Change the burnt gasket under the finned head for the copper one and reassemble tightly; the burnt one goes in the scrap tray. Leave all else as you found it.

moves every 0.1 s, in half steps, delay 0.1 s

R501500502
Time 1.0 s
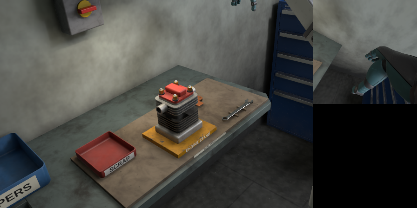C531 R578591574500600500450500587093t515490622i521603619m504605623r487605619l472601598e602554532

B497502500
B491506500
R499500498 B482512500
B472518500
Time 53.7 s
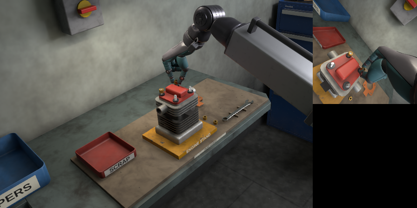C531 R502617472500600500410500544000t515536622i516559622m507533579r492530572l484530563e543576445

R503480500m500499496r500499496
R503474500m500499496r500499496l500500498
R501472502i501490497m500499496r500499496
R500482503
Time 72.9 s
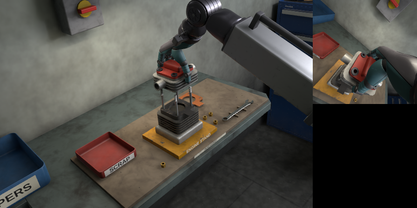C531 R501606462500600500431500572093t515491622i521603619m504602623r488603620l472595602e540566430

R570500572
R574508579
R574514579
R574518576502500499500
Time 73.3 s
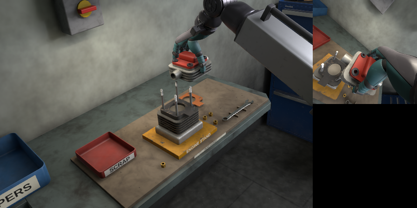C531 R514607477500600500431500572093t514491622i521603619m505602623r488604620l472595602e551567442

R573520575
R570526574
R568532573t500542498r500494502
R566540567
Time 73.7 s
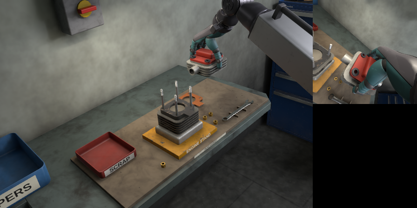C531 R529613493500600500431500572093t514491622i522603619m505602623r488604620l472595602e564572457

R563548564
R558560561502500499500
R551568553
R542578543t501541498m500483500
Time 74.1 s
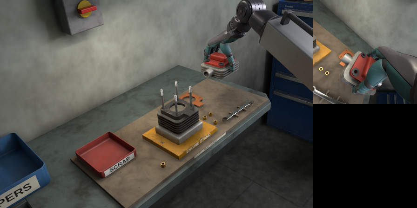C531 R542625508500600500430500572093t514491622i522603619m505602623r488604620l472595602e575583469

R533584532
R522586523
R513582512502498499500
R505562503
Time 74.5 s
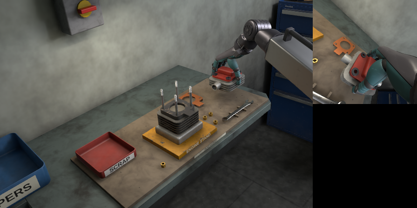C531 R550645515501600500430500572093t515491622i522603619m505602623r488604620l472595602e581599476

R502540499
R502518499
R502508499t500531501i499481504m500487501r500496501
Rt500511502i500494502m500496501r500499500
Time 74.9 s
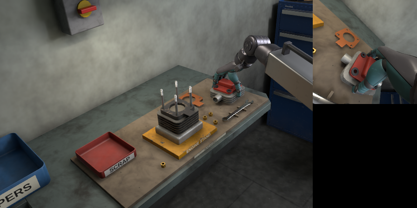C531 R550656516501600501430500571093t516491622i522603619m505602623r488604620l472595602e582609476

Rt500499500i500500499m500501500r500501500
Rl500501500
Rt500500499i500500499
Rt500500499i500501499m500501500r500500499l500502499
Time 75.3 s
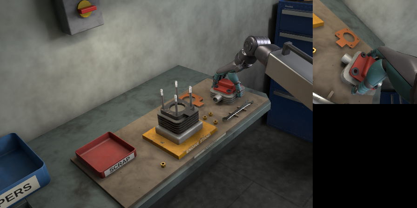C531 R550656516501600501430500571093t515488622i521605618m505604623r488606619l472595602e582609476

Rt500498498i500505497m500503499r500503498l500503499
Rt501493496i500509494m500509496r500507495l500506497
Rt500491496i500508494m500511494r500509494l500510494
Rt497494497i500504497m499508495r500506496l500509494
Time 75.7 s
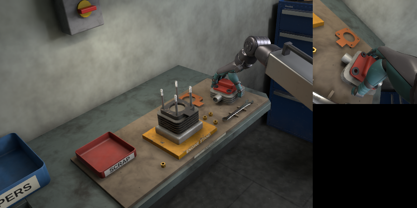C531 R551656516501600501430500571093t516486620i522610615m505607622r488609617l472598600e582610476

Rt499498499i499500500
Ri500499501l500505496
Rt501500500l500504496
hold
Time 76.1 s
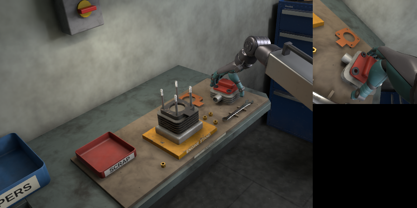C531 R551656516501600501430500571093t514480617i521614613m504615617r488615613l472607595e582610476

hold
Rl500501500
Rl500499501
R498500501l500499501
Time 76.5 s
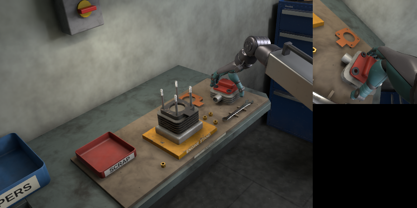C531 R550656516501600501430500571093t515480617i521614613m504615617r488615613l472611591e582610476

Rl499500500
Rl500501499
hold
hold
R500474500
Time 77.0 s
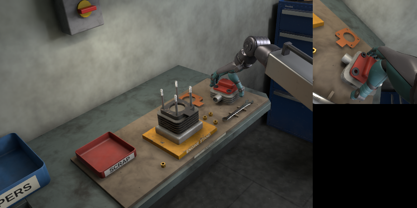C531 R550656516501600501430500571093t515480617i521614613m504615617r488615613l472611591e581610476

R500446500l500500501
R500426500
R501424502
R501450502
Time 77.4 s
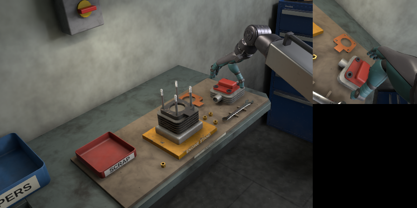C531 R550644516501600501430500571093t515480617i521614613m504615617r488615613l472611592e581601476

hold
hold
hold
R500500500
Rt500501500i499498501m500494502r500499501
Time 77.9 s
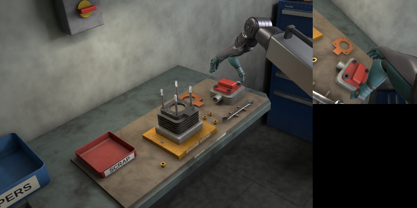C531 R550640516501600501430500571093t515480617i521614613m504615617r488615613l472610592e581596476

Rt500504502i497495503m500469503r499482505l500495504
R501500502t502507504i495492505m501443493r500447500l502468512
Rt502508505i495492505m502433473r502426477l506439502
Rt500507504r503440464l509433479
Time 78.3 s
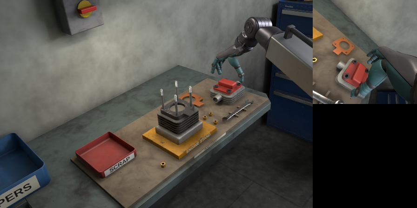C531 R550640516501600501430500571091t516484619i518608617m504573617r487580619l473592602e581596476

Rr503468469l507454471
Rm501494492l504481477
Rm501496493r501498496l502494488
R500496500497502503500t500502500i500498501r501498493l502498493
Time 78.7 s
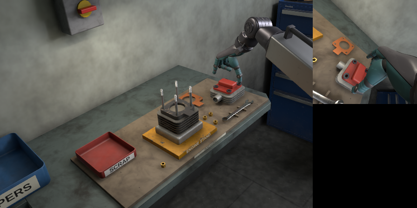C531 R550640516501600501430500571066t515490623i516604618m506539592r491533584l480534576e581596476

R499482498484514506500t500505499i500495501
R497466497471526509500t500508499i500493502
R495458491464532513500t500510499i500491502
R494458484462532514500t500511500
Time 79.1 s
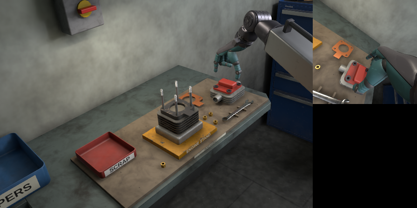C531 R550635514495599486439508579056t515497622i516598620m507536587r492532578l482532570e581592479

R492462478462532514500t500511500i500495501
R489466475461534513500t499511500i499496501
R486470472461534513500t499509500i499494501
R485472471461532513500t500507500i500492501
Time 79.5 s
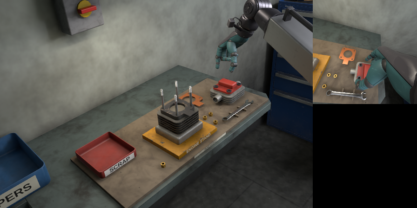C531 R547627508479590462459527587039t515510622i515591622m507536587r492532578l482532570e581584482

R487474469459532514500t500505500i500490501
R488476468461532516500t500504500i500489501
R487480466462532514500t500504500i500489500
R485480465461532513500t500504500i500489500
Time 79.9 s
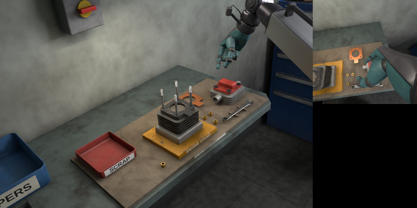C531 R543621501459573446476549584026t515516622i515579623m507536587r492532578l482532570e582580483

R484482463461532513500t500505500i500489500
R486484462461534513500t500506500i500489500
R486486459462534514500t500506500i500496500
R484488461462532514500t500507500i501496500
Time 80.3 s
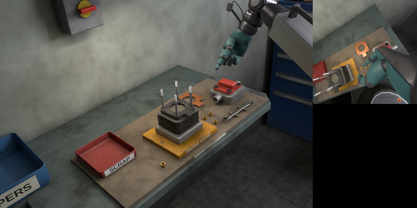C531 R540617493441555441489568573016t515521622i515567623m507536587r492532578l482532570e584581479

R483490459461532513500t500509500
R483492459461532513500t501504499i501494499
R483494456461534516500t502516494i503480494m500499497r500499496l501499498
R482494455461534516500t500501500i499500500m499500500r499500500l500500501
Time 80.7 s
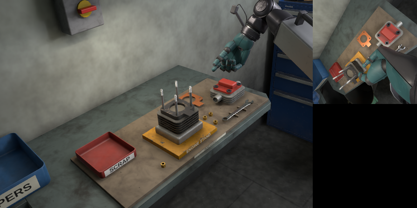C531 R535614484422531445497585553005t515530622i516563622m507536587r492532578l482532570e586584472

R482496455461532513500t500502500i499500500l500500501
R483500453461532513500t499496503i498511503r500500501
R482504455462532514500m500500501
R481506453462532514500
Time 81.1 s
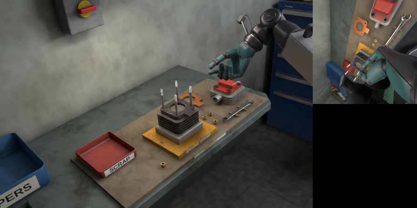C531 R530612473407506464497597523000t515533621i516560622m506536587r491531578l481532570e588590461

R481508453464530513500
R481514450469526511500
R473528441481516506500
R469544437
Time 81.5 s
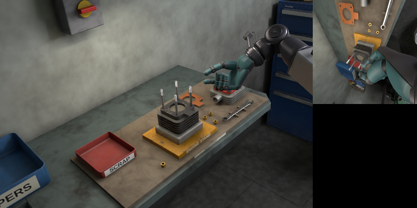C531 R526614463402491485491600500002t515533622i516563622m506536587r491531578l481532570e588597447

R471568443
R479582455
R488580474
R494564490
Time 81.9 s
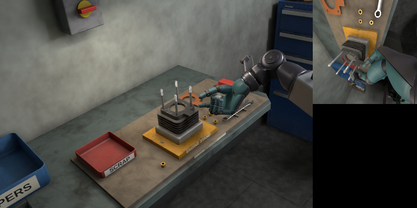C531 R520629451401491486491600499002t515533622i516563622m506536587r491531578l481532570e585609435

R499536498
R501512502
hold
hold
